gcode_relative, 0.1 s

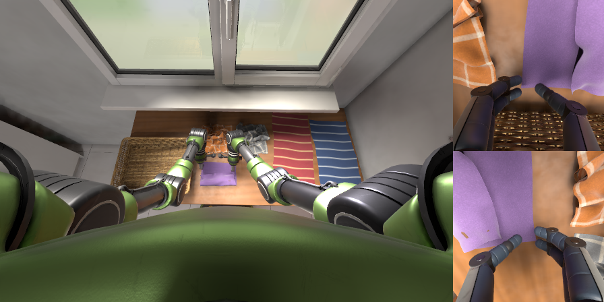R 390 -39 33, 0 0 -100, 100 -6 0, 20, tips 0 -19 145, 12 17 146, -12 18 146. L 402 143 33, 0 0 -100, -100 6 0, 20, tips 0 19 146, 12 -19 147, -12 -18 147. Base. Head 0 69. Camera 90 0 1027, 36 0 -93, 0 -100 0

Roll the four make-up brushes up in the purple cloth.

T1 G91 G1 X-0.2 Y0.0 Z-2.4 A0.0 B0.0 C0.0 S20.2
T2 G91 G1 X-0.6 Y0.1 Z-2.0 A0.0 B0.0 C0.0 S20.5
